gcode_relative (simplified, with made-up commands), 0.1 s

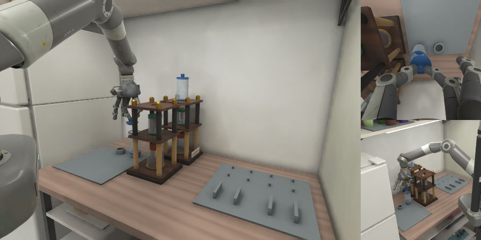R 544 510 217, 9 3 -100, -35 94 -1, 12, tips 0 -19 175, 30 95 176, 0 16 178, -30 100 174. Base. Camera 187 -419 417, 56 80 -21, 82 -57 2

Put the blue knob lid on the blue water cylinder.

G91 G1 X1.6 Y-1.9 Z-7.1 A0.1 B0.1 C-0.2 S0.0
